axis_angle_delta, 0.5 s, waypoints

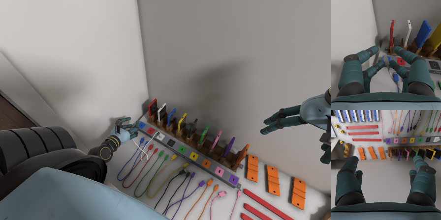R 453 -110 427, 0 0 -100, 0 100 0, 112, tips 19 -66 131, 19 66 131, -19 66 131, -19 -66 131. L 372 417 142, 91 19 -36, 18 -98 -6, 29, tips 19 23 131, 19 -23 131, -19 -9 129, -19 15 131. Base. Camera 115 44 771, 52 36 -78, 57 -82 0

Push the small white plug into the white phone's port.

right position: 0.0 0.0 0.0; rotation: -0.56 -0.82 0.12 0.2
left position: 4.3 -2.5 3.6; rotation: 0.22 0.80 -0.56 34.8; gripper: 2.8; thumb: 0.0 0.0 0.0; index: 0.0 0.0 0.0; middle: 0.0 1.1 -0.5; ring: 0.0 -1.2 -0.5
base: 0.0 0.0 0.0
